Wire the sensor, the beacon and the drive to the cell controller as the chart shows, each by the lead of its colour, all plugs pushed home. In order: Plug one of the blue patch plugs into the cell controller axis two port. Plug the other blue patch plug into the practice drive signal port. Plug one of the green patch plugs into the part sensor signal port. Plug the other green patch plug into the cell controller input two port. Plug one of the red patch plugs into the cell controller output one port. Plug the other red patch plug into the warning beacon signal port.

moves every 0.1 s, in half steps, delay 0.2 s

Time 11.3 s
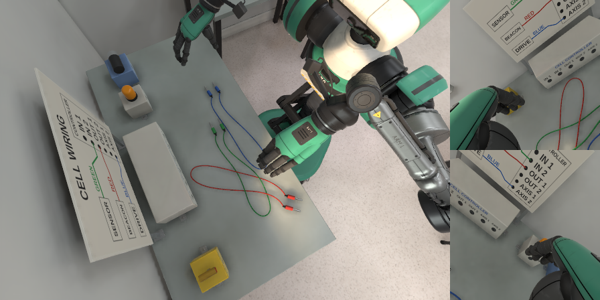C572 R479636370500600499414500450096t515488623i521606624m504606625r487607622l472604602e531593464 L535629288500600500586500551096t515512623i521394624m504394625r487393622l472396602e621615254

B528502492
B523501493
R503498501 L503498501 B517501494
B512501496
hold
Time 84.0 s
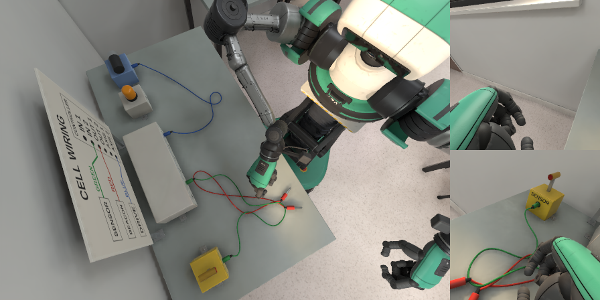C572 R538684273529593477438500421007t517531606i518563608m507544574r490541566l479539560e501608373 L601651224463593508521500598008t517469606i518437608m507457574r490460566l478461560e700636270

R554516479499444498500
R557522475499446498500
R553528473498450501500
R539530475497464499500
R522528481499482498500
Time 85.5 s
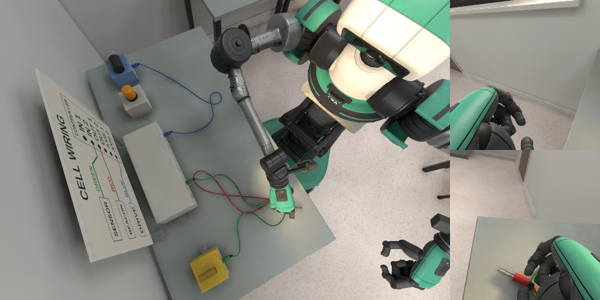C572 R558697262537593500500500400007t517531606i518563608m507544574r490541566l479539560e506620356 L601651224463593508521500598008t517469606i518437608m507457574r490460566l478461560e700636270

R498516477
R499510474
R499510474500502500500t501500501
R500510482
R499510494
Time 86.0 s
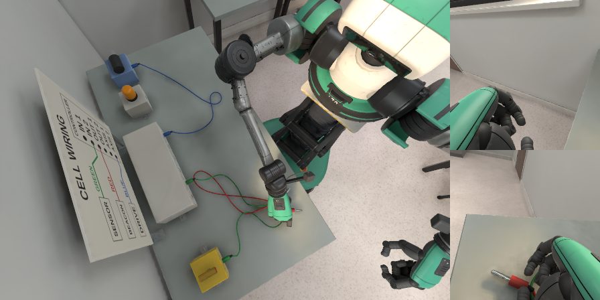C572 R557703255537593499498500400007t517531606i518563608m507544574r490541566l479539560e509624351 L601651224463593508521500598008t517469606i518437608m507457574r490460566l478461560e700636270

R499506498
hold
Rt499500500
hold
R500502500500502500500t499503500i500497500
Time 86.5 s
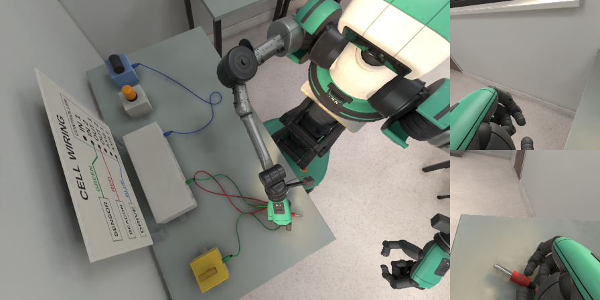C572 R557704253537593499498500400007t518531607i518563608m507544574r490541566l479539560e510627349 L601651224463593508521500598008t517469606i518437608m507457574r490460566l478461560e700636270

R499502503500510500500t499505500i500495500e504486498
R500502504500520500500e505478497
R502502504500516500500i501495500
Rt500500499i500498498
R501502502t501502498i501495497m500500497r500500497l500501498
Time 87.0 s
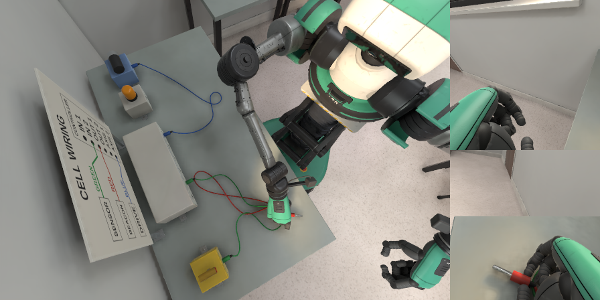C572 R557704253537593495488500401003t517534606i518560608m507544574r490541566l479539560e510624349 L601651224463593508521500598008t517469606i518437608m507457574r490460566l478461560e700636270

R501500502t501505497i501494496l501500497e494512505
R497490504t501504498i501495497m500500497l501501497e489516510
R494478505500504500500t501503499i501497499m500500497r500500497l501501497e489500514
R481464516499516498500m500500497l500500498e484478527
R467456529500528500500m500500497r500500497l500500498
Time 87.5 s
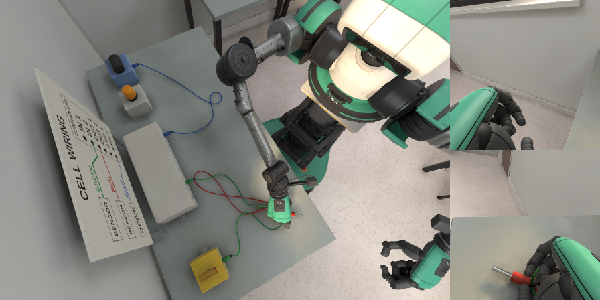C572 R557703253537593495487500401002t518534606i518558607m507544571r490541563l479540557e509625350 L601651223463593508521500598008t517469606i518437608m507457574r490460566l478461560e700636270

R455456536502542499500m500500497r500500497l500500498
R449464542502550499500i500496498m500500497
R447474543500554500500t500504498i500495498m500500497r500501498l500501498
R448478540500556500500t500505498m500500497r500501498l500501498
R449482537502556499500t500506497i501494497m500501498
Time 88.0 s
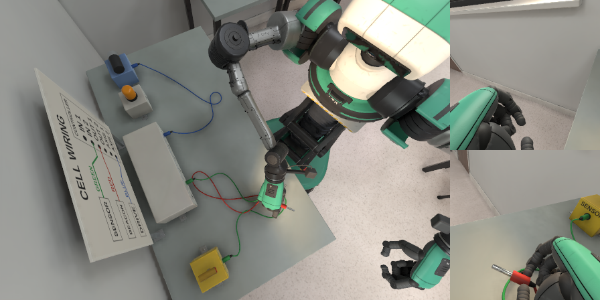C572 R546693261533593483455500411002t518534606i519558608m507544566r490541559l479540553e504619360 L601651224463592508521500598008t517469606i518437608m507457574r490460566l478461560e700636270

R450484539503556501500m500501498r499501498l500501499e494488520
R450488539503556501500l500501499e498486514
R449490537503556501500t501507497i501493497e500486509
R449494537502554499500r500501499
R449496537503556501500
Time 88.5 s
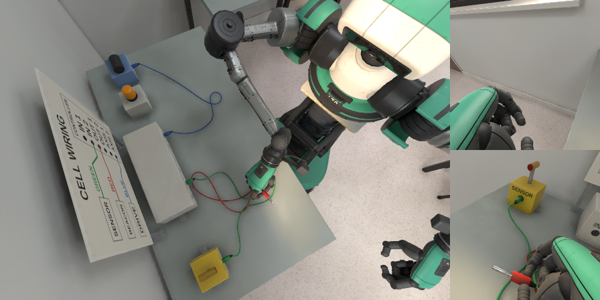C572 R532688271521592468417500445002t518534606i518558608m507545563r490542557l478542551e500617368 L601651224463592508521500598008t517469606i518437608m507457574r490460566l478461560e700636270

R449494537503556501500
R449494537503556501500
R446496536502556499500
R445498534502556499500
R445500534502556499500
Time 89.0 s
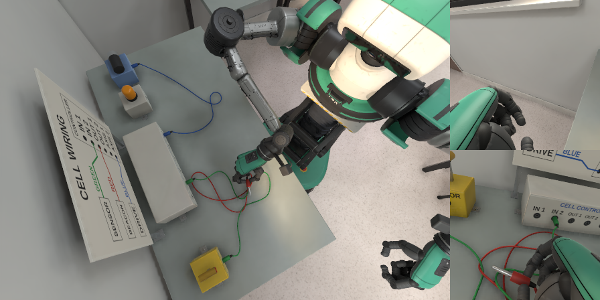C572 R518686280503592462400500492002t518534606i518558608m507545563r490543556l478542551e500615369 L601651224463593508521500598008t517469606i518437608m507457574r490460566l478461560e700636270

R445502534503556501500e506496489
R445502534504556500500e507490488
R445502533502556499500e506496489
R442504532502556499500
R437506532502556499500t501506498i501494497
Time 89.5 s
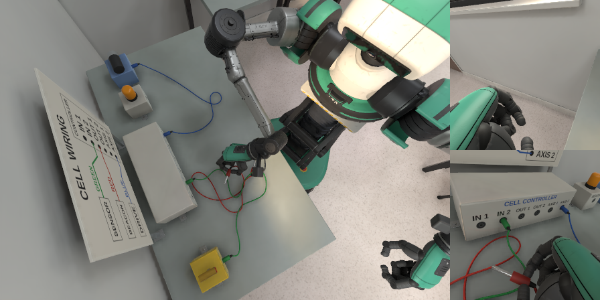C572 R503686289484592465409500542002t518534606i518558608m507545563r490543556l478542551e501615368 L601651224463593508521500598008t517469606i518437608m507457574r490460566l478461560e700636270

R433510531502556499500t501505498i501495497
R429514529500554500500t501503499i501497498
R427522523501548502500m500499502r500500501l501499501
R430528515501538502500r500500502
R447526505500522500500i500496498
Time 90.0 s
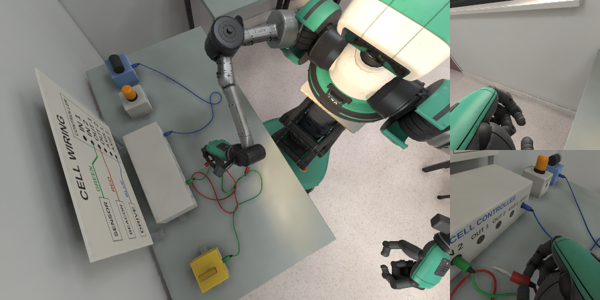C572 R485689298470593477441501581003t518534606i519558608m507545563r490543556l478542551e501619366 L601651224463593508521500598008t517469606i518437608m507457574r490460566l478461560e700636270

R469518499500508500500t500505498i500495498
R486508498t500504498i500496498m500501499r500500499
Rt500503499m500501500
Rm500500501r500499500l500500501
hold
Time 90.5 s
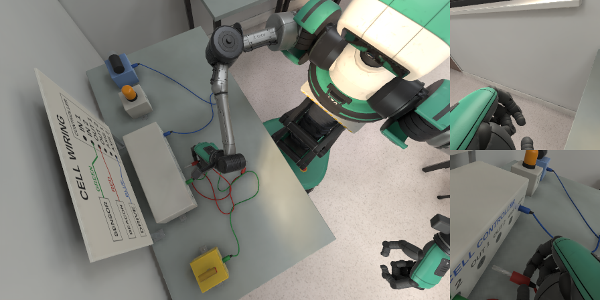C572 R474694299467593482453500588003t518534606i518558608m507545564r490543558l479541552e501624364 L601651224463593508521500598008t517469606i518437608m507457574r490460566l478461560e700636270

Ri501497499r500500501
R489500496499496503500
R481500493499492503500
R483500492
R487500495
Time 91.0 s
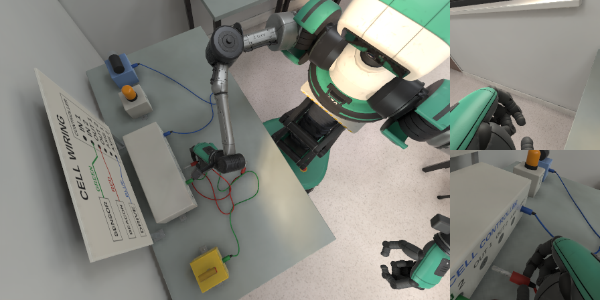C572 R473694298466592481451500587003t518533606i519558608m507544565r490542558l478541553e501624364 L601651224463593508521500598008t517469606i518437608m507457574r490460566l478461560e700636270

R491500495498500501500
R491500495
R491500495
R491498495
R494498496
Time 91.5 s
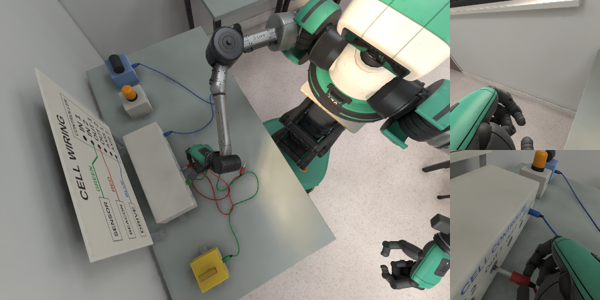C572 R470694297466592480450500587003t518533606i519558608m507544565r490542558l478541553e501624363 L601651224463593508521500598008t517469606i518437608m507457574r490460566l478461560e700636270

hold
hold
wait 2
Rt501505498i500496497m500500501
R497498499t501508497i501493496
R496498495t502511495i502490495m500500499r500500499
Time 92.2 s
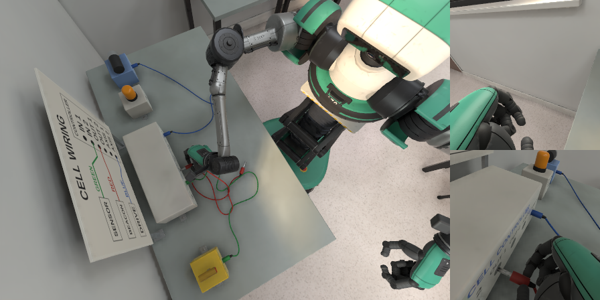C572 R469694296466592480450500587003t518533606i519558608m507544565r490542558l478541553e501625363 L601651224463593508521500598008t517469606i518437608m507457574r490460566l478461560e700636270

R493500494i502491495l500500499
R490500493t502511495i502490495m500501497r500501498
R488500493t502513494i502487493l500501498
R486500493t502515492i502486491
R489500494t502516491i503484490
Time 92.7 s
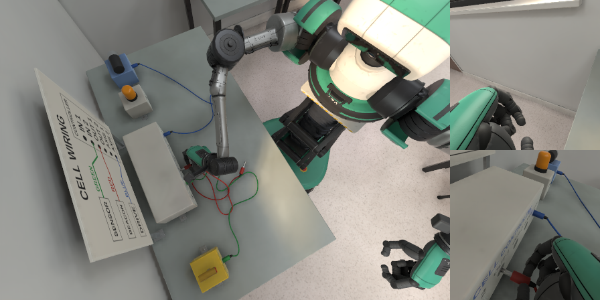C572 R468694295466592480450500587001t519535606i520558608m507545564r490543557l478541552e501625362 L601651224463592508521500598008t517469606i518437608m507457574r490460566l478461560e700636270

R489500494t503518489i504483489
R489500494t503520488i504481487
R486500493
R482500491
R480500490t504519489
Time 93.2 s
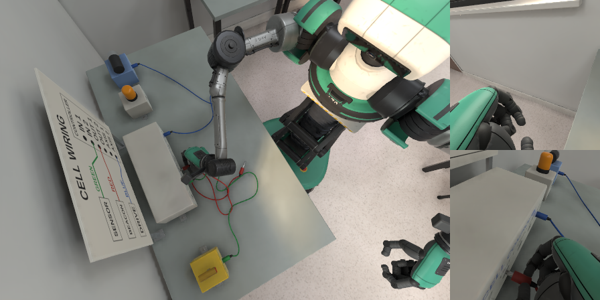C572 R466694294466592480450500587001t518536605i518558608m507545563r490543556l478542551e502626361 L601651224463592508521500598008t517469606i518437608m507457574r490460566l478461560e700636270

R477502489
R480500490
R481500491
Rt503519488r499500499
R486500493
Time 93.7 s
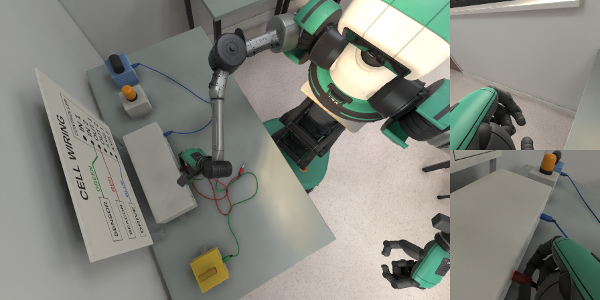C572 R464694293466592480450500587001t517536605i518558608m507545563r490543556l478542551e502626359 L601651224463592508521500598008t517469606i518437608m507457574r490460566l478461560e700636270

R492500497
R496500502
R499500503
hold
hold
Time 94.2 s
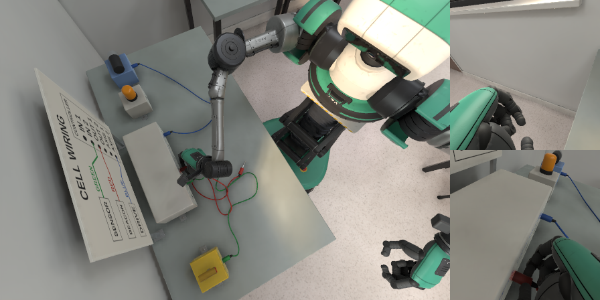C572 R464694293466592480450500587001t517536605i519558608m507545563r489543556l478542551e502626360 L601651224463592508521500598008t517469606i518437608m507457574r490460566l478461560e700636270

R499500503t503518490i504482488
R502500504t502513493i503486492m500500499
R502500504t501510495i502489494
R502500504t501507497i502492496
Rt500503499i500497499m500500501
Rt500501500i500501500m500500501
Rt500500499
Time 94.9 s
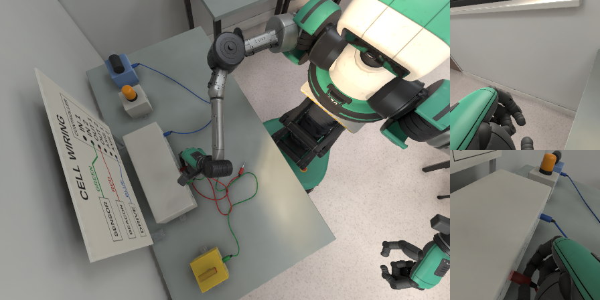C572 R464694293466592480450500587002t517534606i518558608m507545563r489543556l478542551e502626360 L601651223463593508521500598008t517469606i518437608m507457574r490460566l478461560e700636270

Rt500499500i500502500
Rt500499499
hold
Rt499499499i500501499
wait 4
R509486505t500499500i500501500
R520472510496506497500
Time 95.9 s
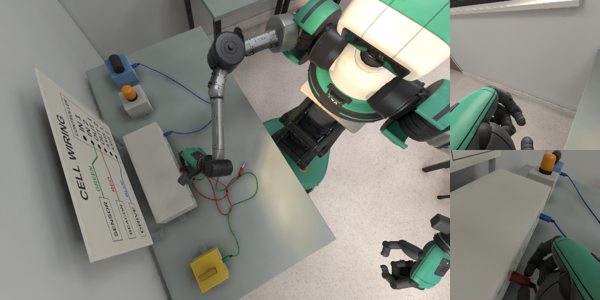C572 R464694294466592480450500587006t517532605i518561607m507545563r489543556l478542551e502626361 L601651224463593508521500598008t517469606i518437608m507457574r490460566l478461560e700636270

R534460515489524494500i500502500m500500501r500500501l500500501
R542458518483540492500t500500501m500499505r500498504l500498504
R543466517481550493500m500500506r500499503l500499503
R537476513481554493500m500500506r500498506l501499504e505482497
R533486509482556495500m499500505r500500504e509480491
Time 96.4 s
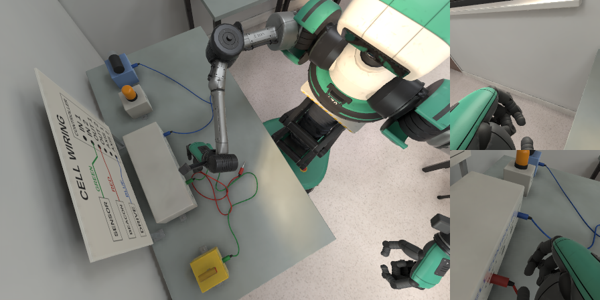C572 R472686297465591478468510594008t517531606i518563607m507545566r490542558l478541553e501623364 L601651224463592508521500598008t517469606i518437608m507457574r490460566l478461560e700636270

R531488505483556497500m499499505r500500504l501498504e510480489
R529494506486558498500r500500502e510486484
R528492502489558501500r500500502l501499503
R528494502492558502500r500500502
R529498502492556502500r500500502
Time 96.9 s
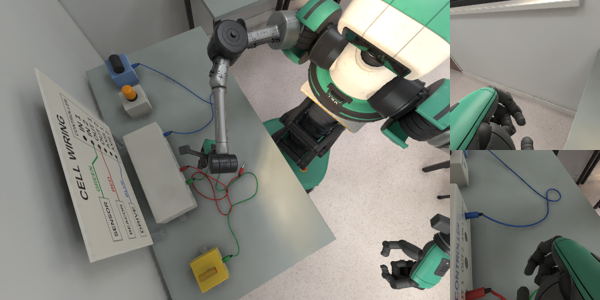C572 R480683299457589484519526595007t517531606i518563607m506544573r490541564l478539558e503618362 L601651224463593508521500598008t517469606i518437608m507457574r490460566l478461560e700636270

R529498500494556501500l500500501
R527500501497558499500r500499501
R528502498500558500500
R529504495502558499500
R526504494503558496500
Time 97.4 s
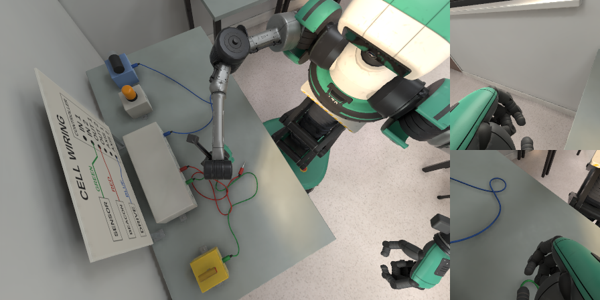C572 R487682300452588505563530571007t517531606i518563607m506544574r490541566l479539560e504621358 L601651224463593508521500598008t517469606i518437608m507457574r490460566l478461560e700636270

R526506494502556495500
R528506494503556492500
R530508493502556490500
R529510491500556487500
R527512492501556484500
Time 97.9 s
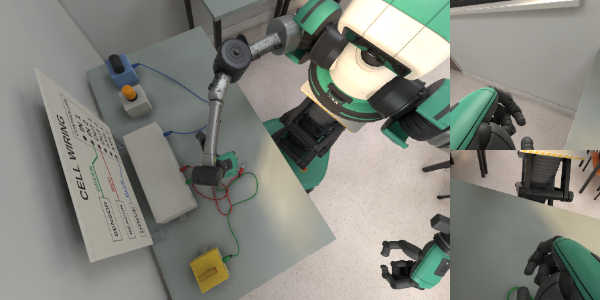C572 R495684299465589529592526530007t517531606i518563607m506544574r490540566l479539560e506626354 L601651224463593508521500598008t517469606i518437608m507457574r490460566l478461560e700636270

R529512491500556482500
R531516490498554481500
R532522487495554480500e479518534
R533528487494550478500
R530530488494534483500
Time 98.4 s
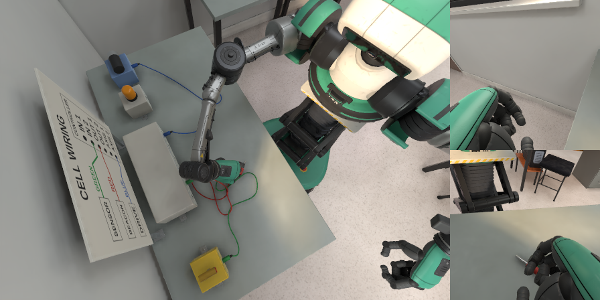C572 R505688297497592539598511481007t517531606i518563607m506544574r490540566l479539560e504631357 L601651224463593508521500598008t517469606i518437608m507457574r490460566l478461560e700636270

R522530490495518489500
R513518494
hold
hold
hold
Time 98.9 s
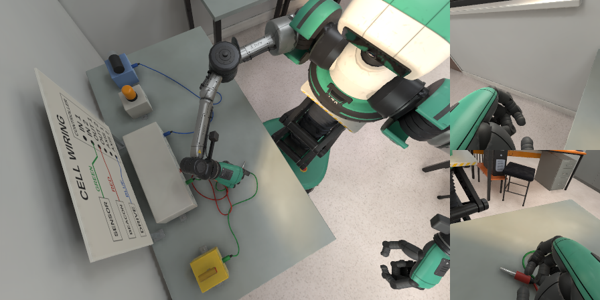C572 R511694294515592535592500460007t517531606i518563607m506544574r490540566l479539560e501636362 L601651224463593508521500598008t517469606i518437608m507457574r490460566l478461560e700636270

R512514492
R522526485498500501500
R523532487
R515530491
R504522498
R495514503
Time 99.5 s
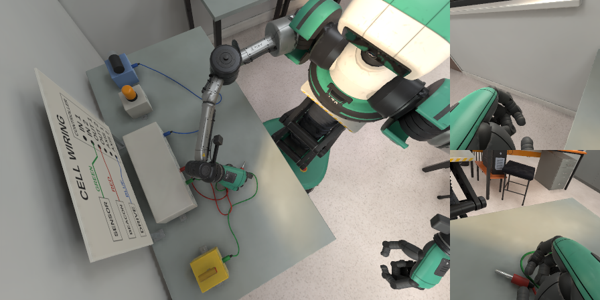C572 R514699292515593534592500460007t517531606i518563607m506544574r490540566l479539560e502638360 L601651223463593508521500598008t517469606i518437608m507457574r490460566l478461560e700636270

R489510505
R489512505
R493512503
R498512501
R498510501500500500500i499499501
